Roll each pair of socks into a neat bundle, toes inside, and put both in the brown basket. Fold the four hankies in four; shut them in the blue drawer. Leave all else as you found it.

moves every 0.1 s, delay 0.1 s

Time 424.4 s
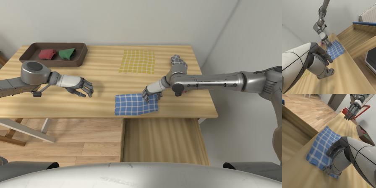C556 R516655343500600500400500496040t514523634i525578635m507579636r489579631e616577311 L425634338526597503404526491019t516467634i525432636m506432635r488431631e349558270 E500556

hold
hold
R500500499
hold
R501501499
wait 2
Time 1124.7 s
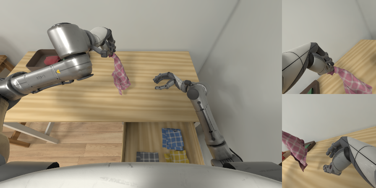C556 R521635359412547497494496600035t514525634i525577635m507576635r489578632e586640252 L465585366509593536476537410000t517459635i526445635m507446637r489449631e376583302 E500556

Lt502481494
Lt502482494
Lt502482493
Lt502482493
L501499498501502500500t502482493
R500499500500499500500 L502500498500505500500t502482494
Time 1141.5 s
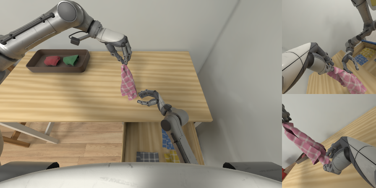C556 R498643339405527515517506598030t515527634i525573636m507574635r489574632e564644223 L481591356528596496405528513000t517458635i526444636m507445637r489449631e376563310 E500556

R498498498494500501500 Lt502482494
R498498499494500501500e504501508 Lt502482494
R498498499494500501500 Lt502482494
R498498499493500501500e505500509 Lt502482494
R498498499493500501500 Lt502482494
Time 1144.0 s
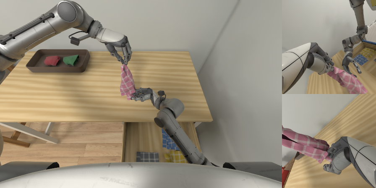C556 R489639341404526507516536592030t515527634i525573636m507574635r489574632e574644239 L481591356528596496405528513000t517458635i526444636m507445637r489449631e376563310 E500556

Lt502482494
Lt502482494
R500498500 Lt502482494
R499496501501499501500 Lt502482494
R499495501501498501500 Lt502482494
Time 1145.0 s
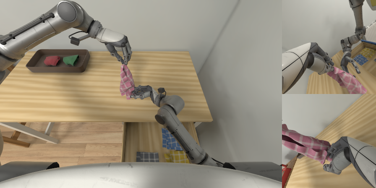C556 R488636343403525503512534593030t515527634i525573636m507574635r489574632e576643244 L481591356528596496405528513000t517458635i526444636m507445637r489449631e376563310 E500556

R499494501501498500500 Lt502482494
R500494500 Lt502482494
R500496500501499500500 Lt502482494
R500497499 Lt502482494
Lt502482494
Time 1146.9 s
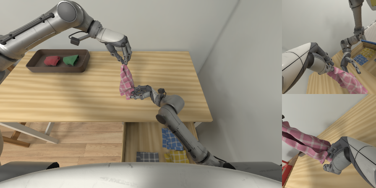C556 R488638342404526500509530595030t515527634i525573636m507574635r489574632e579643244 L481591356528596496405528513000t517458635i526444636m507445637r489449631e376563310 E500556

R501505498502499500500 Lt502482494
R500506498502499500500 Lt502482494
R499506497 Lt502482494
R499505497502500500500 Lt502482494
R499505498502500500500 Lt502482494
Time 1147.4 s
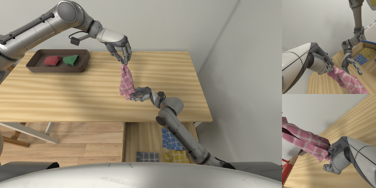C556 R488641341404526500507526596030t515527634i525573636m507574635r489574632e580643243 L481591356528596496405528513000t517458635i526444636m507445637r489449631e376563310 E500556

R499505498502499500500 Lt502482494
R500503499 Lt502482494
R500501499 Lt502482494
Lt502482494
Lt502482494
R501499499 Lt502482494
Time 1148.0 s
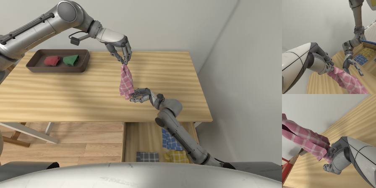C556 R487643341404527500506525597030t515527634i525573636m507574635r489574632e580643243 L481591356528596496405528513000t517458635i526444636m507445637r489449631e376563310 E500556

Lt502482494
Lt502482494
Lt502482494
Lt502482494
Lt502482494
Lt502482494
R500499500 L501499498t502482494
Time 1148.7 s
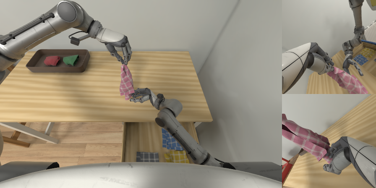C556 R487643341404527500506525597030t515527634i525573636m507574635r489574632e580643243 L481591356528596496405528513000t517458635i526444636m507445637r489449631e376563310 E500556

R500499501501500500500 L501499497t502482494
R500500502 L500499495t502482494
R500500502501500500500 L500499494t502482494
R499499502502500500500 L501499494t502482494
R499499503 L501499494t502482494
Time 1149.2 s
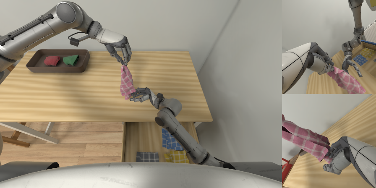C556 R487643342404527500506523597030t515527634i525573636m507574635r489574632e580643244 L481591354528596496405528513000t517458635i526444636m507445637r489449631e375563309 E500556

R500500503501500499500 L501499494t502482494
R500499503501500499500 L501499494t502482494
R499499502501500500500 L501499493t502482494
R499499502502500500500 L501499493t502482494
R500500502 L501499494t502482494
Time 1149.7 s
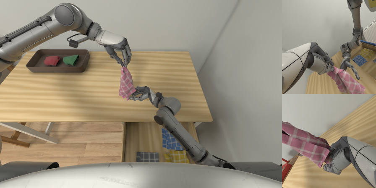C556 R486643344404527500506521598030t515527634i525573636m507574635r489574632e579643246 L481591351528596496405528513000t517458635i526444636m507445637r489449631e374563308 E500556

R500500503 L501499494t502482494
R500500503501501500500 L501499494t502482494
R500499503502500500500 L501499494t502482494
R499499502 L500499494t502482494
R499499502501500500500 L500500494t502482494
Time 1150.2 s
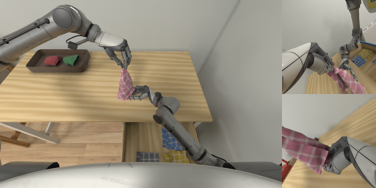C556 R486643347404528501506518598030t515527634i525573636m507574635r489574632e579643247 L481591349528596496405528513000t517458635i526444636m507445637r489449631e373563307 E500556

R500499502 L501500494t502482494
R500499501501500500500 L501499495t502482494
Lt502482494
Lt502482494
Lt502482494
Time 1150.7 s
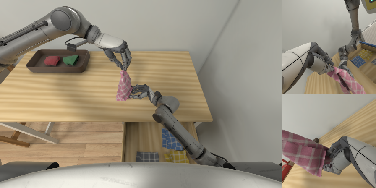C556 R485643348404528501506517598030t515527634i525573636m507574635r489574632e578643248 L481591347528596496405528513000t517458635i526444636m507445637r489449631e372563306 E500556

Lt502482494
Lt502482494
Lt502482494
Lt502482494
Lt502482494
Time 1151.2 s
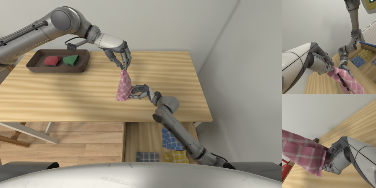C556 R485643348404528502506517598030t515527634i525573636m507574635r489574632e578643248 L481591347528596496405528513000t517458635i526444636m507445637r489449631e372563306 E500556

Lt502482494
Lt502482494
Lt502482494
Lt502482494
Lt502482494
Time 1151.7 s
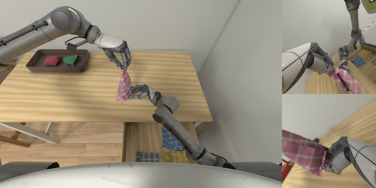C556 R485643348404528502506517598030t515527634i525573636m507574635r489574632e578643248 L481591347528596496405528513000t517458635i526444636m507445637r489449631e372563306 E500556

Lt502482494
Lt502482494
R501499500500499500500 Lt502482494
R501499500501498501500 Lt502482494
R501500499501496501500 Lt502482494
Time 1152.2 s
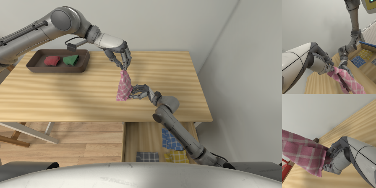C556 R485643348404527501505517598030t515527634i525573636m507574635r489574632e580642249 L481591347528596496405528513000t517458635i526444636m507445637r489449631e372563306 E500556

R501500499501494501500 Lt502482494
R500499499501493501500 Lt502482494
R500498499501493501500 Lt502482494
R500498499501494501500 Lt502482494
R500499499502494500500 Lt502482494
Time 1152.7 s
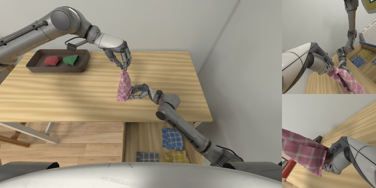C556 R485643347404526490494515599030t515527634i525573636m507574635r489574632e589638258 L481591347528596496405528513000t517458635i526444636m507445637r489449631e372563306 E500556

R500498499502493501500 Lt502482494
R500498499502493501500 Lt502482494
R500498499502494501500 Lt502482494
R499498498502494501500 Lt502482494
R498497498502494501500 Lt502482494
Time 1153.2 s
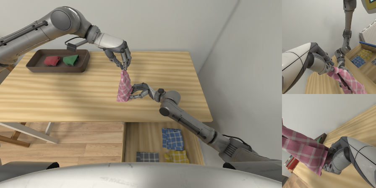C556 R484642347405525480482511598030t515527634i525573636m507574635r489574632e598631268 L480591347528596496405528513000t517458635i526444636m507445637r489449631e372563306 E500556

R499496499502495501500 Lt502482494
R500495499502496501500 Lt502482494
R500494500502497501500 Lt502482494
R499494499501498500500 Lt502482494
R499494499501498500500 Lt502482494
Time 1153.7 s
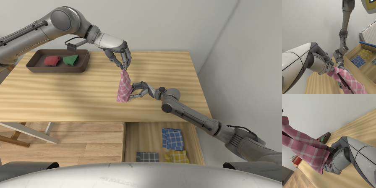C556 R484640346407524473475507596030t515527634i525573636m507574635r489574632e602626275 L481591347528596496405528513000t517458635i526444636m507445637r489449631e372563306 E500556

R499495499 Lt502482494
R500496500 Lt502482494
R500497499500499500500 Lt502482494
Lt502482494
Lt502482494
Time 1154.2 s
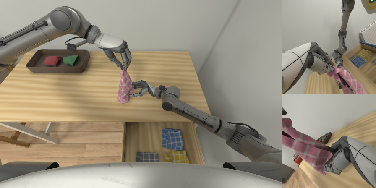C556 R483639346407524472472507596030t515527634i525573636m507574635r489574632e603624277 L481591347528596496405528513000t517458635i526444636m507445637r489449631e372563306 E500556

Lt502482494
Lt502482494
Lt502482494
Lt502482494
Lt502482494
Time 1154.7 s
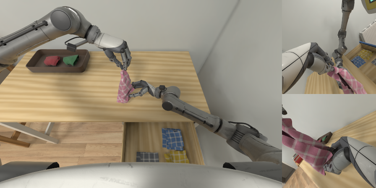C556 R483639346407524471472507596030t515527634i525573636m507574635r489574632e603624277 L481591347528596496405528513000t517458635i526444636m507445637r489449631e372563306 E500556

Lt502482494
Lt502482494
Lt502482494
R501499499500499500500 Lt502482494
R501499500501498500500 Lt502482494
R500500500501495501500e511477526 Lt502482494
R501500500501494501500e515467536 Lt502482494
R502500501501494500500e514462538 Lt502482494
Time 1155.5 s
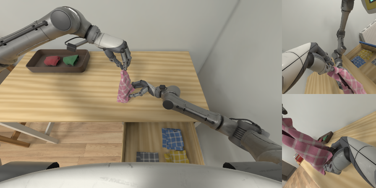C556 R483639347409523467467506594030t515527634i525573636m507574635r489574632e608616286 L481591347528596496405528513000t517458635i526444636m507445637r489449631e372563306 E500556

R503500501501494499500e510461537 Lt502482494
R504501502501494499500 Lt502482494
R503499501501494500500e499483519 Lt502482494
R500495500501493500500 Lt502482494
R500497499501493500500 Lt502482494
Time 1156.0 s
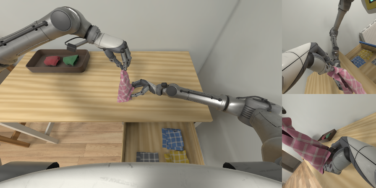C556 R485640347412524458458504590030t515527634i525573636m507574635r489574632e610604297 L481591347528596496405528513000t517458635i526444636m507445637r489449631e372563306 E500556

R501499499501493500500 Lt502482494
R501499500501493501500 Lt502482494
R501499501501494501500 Lt502482494
R502499501501494501500 Lt502482494
R501498500501493501500 Lt502482494
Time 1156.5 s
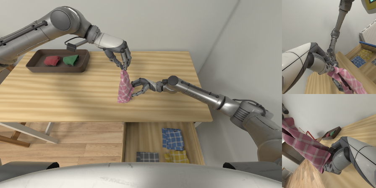C556 R485639347418524448447502585030t515527634i525573636m507574635r489574632e605610295 L480591347528596496405528513000t517458635i526444636m507445637r489449631e372563306 E500556

R501498500501494500500 Lt502482494
R501497500501494500500 Lt502482494
R501496500501495501500 Lt502482494
R500495500501496501500 Lt502482494
R499495500501497500500 Lt502482494
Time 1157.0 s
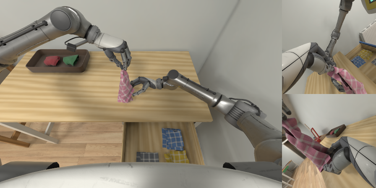C556 R486638348424524440438500578030t515527634i525573636m507574635r489574632e601611297 L481591347528596496405528513000t517458635i526444636m507445637r489449631e372562306 E500556

R499495500 Lt502482494
R500496499 Lt502482494
Lt502482494
R500499499500499500500 Lt502482494
R500499499 Lt502482494
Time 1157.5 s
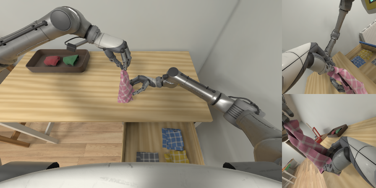C556 R486637348425524438436500577030t515527634i525573636m507574635r489574632e601611298 L481591347528596496405528513000t517458635i526444636m507445637r489449631e372562306 E500556

Lt502482494
Lt502482494
Lt502482494
Lt502482494
Lt502482494
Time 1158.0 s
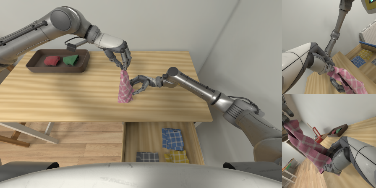C556 R486637348426524437435500576030t515527634i525573636m507574635r489574632e600610299 L481591347528596496405528513000t517458635i526444636m507445637r489449631e372562306 E500556

Lt502482494
R501498499 Lt502482494
R500496498 Lt502482494
R500495498 Lt502482494
R500495499 Lt502482494
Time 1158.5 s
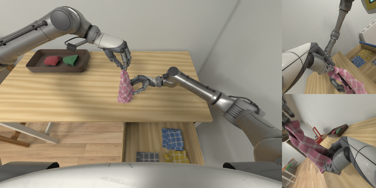C556 R486636348426524437435500576030t515527634i525573636m507574635r489574632e601610299 L481591347528596496405528513000t517458635i526444636m507445637r489449631e372562306 E500556

Lt502482494
Lt502482494
Lt502482494
Lt502482494
Lt502482494
